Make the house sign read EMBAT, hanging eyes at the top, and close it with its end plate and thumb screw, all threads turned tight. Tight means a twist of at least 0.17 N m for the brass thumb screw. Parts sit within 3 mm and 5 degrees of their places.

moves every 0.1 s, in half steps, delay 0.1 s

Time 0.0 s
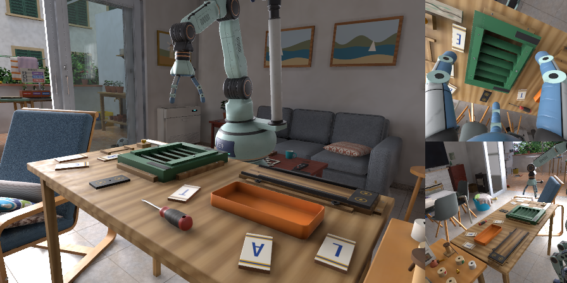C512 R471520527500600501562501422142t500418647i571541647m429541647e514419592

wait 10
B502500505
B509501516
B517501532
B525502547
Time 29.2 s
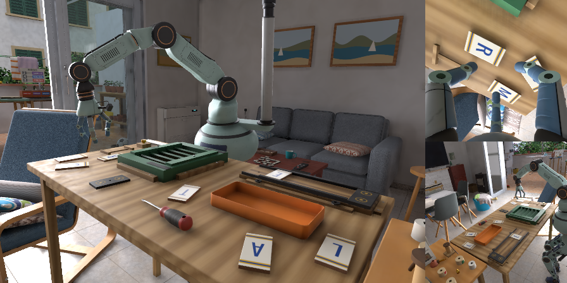C512 R384559516512598513433518428075t500454646i539523647m460523647e447457545

R403522523
R417542519
R445550511
R473546505
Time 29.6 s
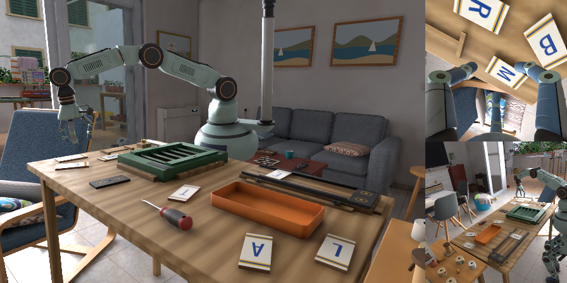C512 R364566521513598513433518428075t500454646i539523647m460523647e432481548

R489528502
hold
hold
hold
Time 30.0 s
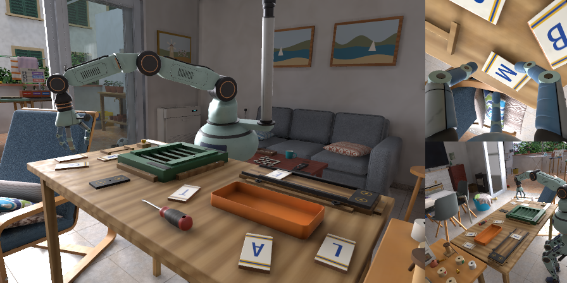C512 R362570521512598513433518428075t500454646i539523647m460523647e431484548

R502518499500502500500
R502538499
R502542499
R500534500t500505497i496498496m505497496
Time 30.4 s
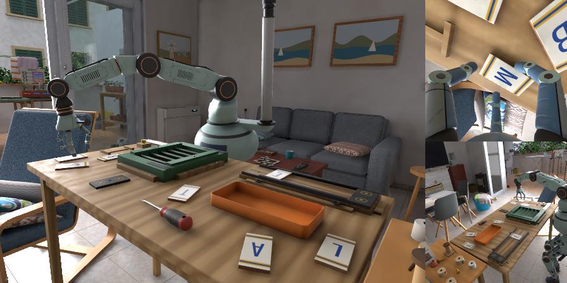C512 R363575521512598513433518428075t500454646i539523647m460523647e430486548

R500524500
R500512500t500506494i495497494m505497494
R500506500t500505494i496497494m504498494
R500508500t500504494i496497494m504498494
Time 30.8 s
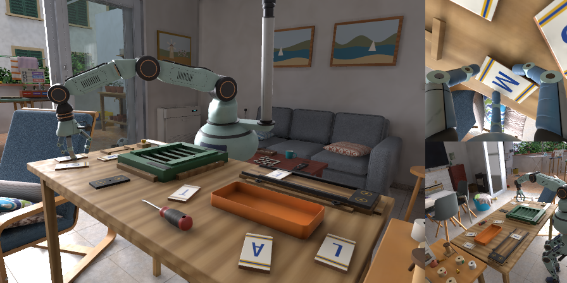C512 R363580521512598513433518428062t500461642i534520641m466520642e430489548

R500510500t500504495i496498494m504498494
R500510500i500501501m500500501
R500510500m499501502
R500510500t500501499
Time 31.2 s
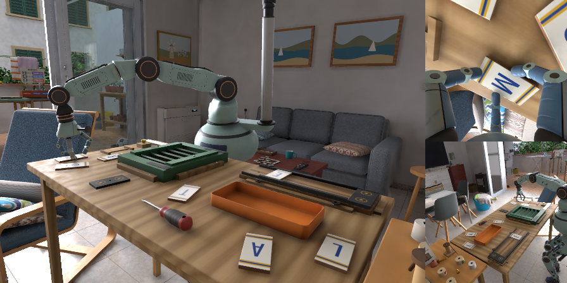C512 R362581521512598513433517428057t500466636i533518637m467518638e430490548

R502512499t500502498i499501502
Rt500503498
R501512502t500503498
hold
hold
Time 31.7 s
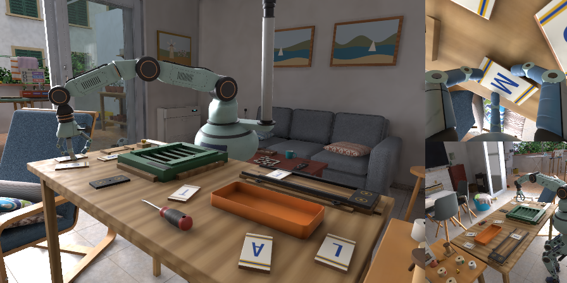C512 R362581521511599512433516428054t500469633i533517638m467517638e430490547

hold
Rt500498503i496500499m504500499
R501510502t500499503i492498498m508498498
R501502502t500502501i489496497m511496497
R503492501
R503484501t500501500i493498499m507498499
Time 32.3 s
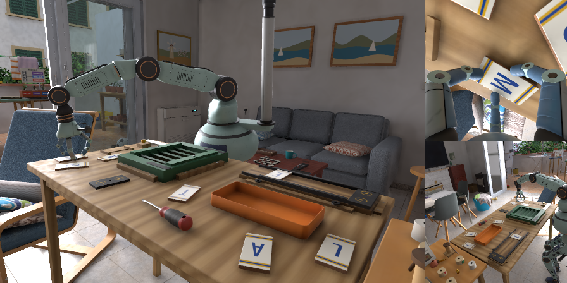C512 R362581521512599512433517428052t500469635i532516637m468516637e430490548

R501476502
R501464502i492499498m508499498
R500454500t500501499i491498497m509498497
R500452500t500502499i490497497m510498497
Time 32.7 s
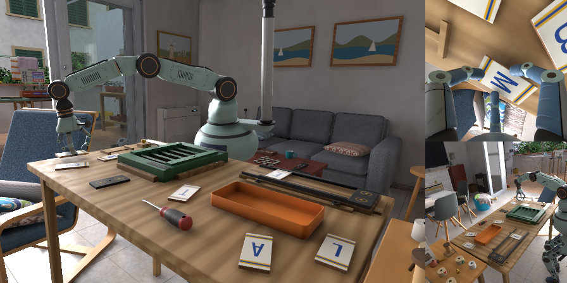C512 R363575521512598513433517428052t500469635i532515638m468515638e430486548

R500458500
R500476500
hold
hold
